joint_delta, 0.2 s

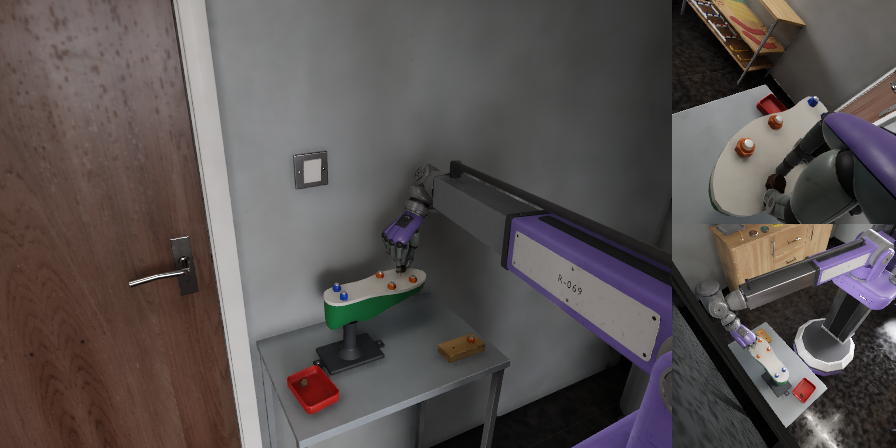R joints 13 87 281 33 -104 -116, 748 -71 207, 0 0 -100, -27 96 0, 0, tips 16 33 122, 16 63 122, 7 32 70, -8 28 65, -17 31 57. Torso joints 694. Base. Camera -52 488 755, 83 -39 -41, -43 -90 -2

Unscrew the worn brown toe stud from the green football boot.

R500502501499496497499t500499500i500501500m500500501r500500501l500500501 B500500500
